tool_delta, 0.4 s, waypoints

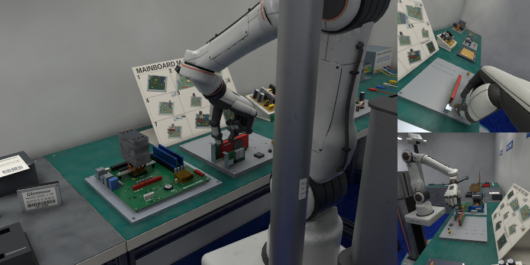R 65 451 1056, -11 98 16, 83 0 56, 10, tips 22 44 177, 22 88 178, 9 62 106, -14 57 94, -30 56 85. Base. Camera 534, -1 38 93, 100 4 0

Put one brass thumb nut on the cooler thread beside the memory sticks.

R489503557500501501501t500500499i500500500m499500500r500500501l500500500 B500500500
